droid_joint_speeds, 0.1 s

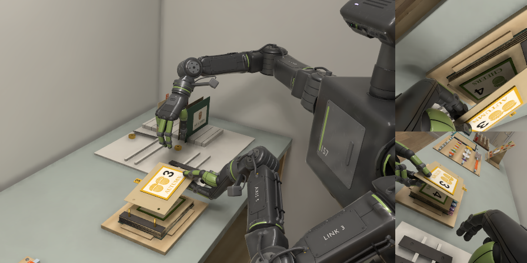R joints 96 88 -99 104 116 -58 -36, 407 -381 967, -7 8 -99, 70 71 1, 60, tips 15 9 125, 24 84 126, 6 84 125, -10 41 66, -21 39 59. L joints 51 2 -84 113 10 -78 -112, 396 -189 950, 80 -60 0, 10 13 99, 0, tips 15 -38 124, 24 -53 126, 7 -53 125, -10 -43 57, -22 -42 52. Torso joints 417. Base. Camera 567 738 1528, -18 -89 -42, -98 17 7

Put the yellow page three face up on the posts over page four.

[-0.29, -0.08, -0.14, -0.03, -0.03, 0.36, -0.41, 0.38, 0.000, 0.000, 0.000, 0.000, 0.000, 0.000, 0.000, 0.000, 0.000, 0.000, 0.000, 0.000, 0.000, 0.000, 0.000, 0.00, 0.00, 0.00, 0.00, 0.00, 0.00, 0.00, 1.00, 0.000, 0.000, 0.000, 0.000, 0.000, 0.000, 0.000, 0.000, 0.000, 0.000, 0.000, 0.000, 0.000, 0.000, 0.000, 0.000, 0.000, 0.000, 0.00]
